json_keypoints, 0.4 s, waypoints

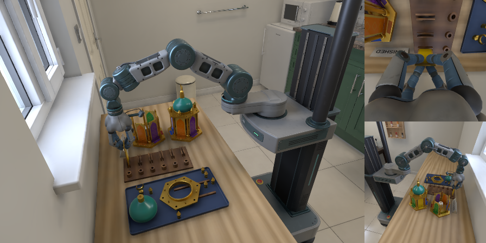R 721 -53 122, 0 0 -100, 74 67 0, 15, tips 0 -17 157, 17 0 157, 0 16 157, -16 0 157. Base. Camera 665 800 730, -20 -82 -54, -96 28 -7
{"arm": {"points": [721.2, -52.2, 241.9, 708.6, -64.3, 121.9, 734.3, -41.1, 121.9], "thumb": [0.0, -17.2, 156.8], "index": [16.8, 0.0, 156.8], "middle": [0.0, 16.4, 156.9], "ring": [-15.6, 0.0, 157.0]}, "base": [0.0, 0.0, 0.000]}

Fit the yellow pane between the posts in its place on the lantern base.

{"arm": {"points": [721.2, -52.1, 242.0, 714.1, -59.4, 122.0, 728.9, -45.9, 122.0], "thumb": [0.0, 0.1, 148.3], "index": [-7.7, 0.0, 143.0], "middle": [0.0, -7.4, 142.9], "ring": [9.2, 0.0, 142.9]}}
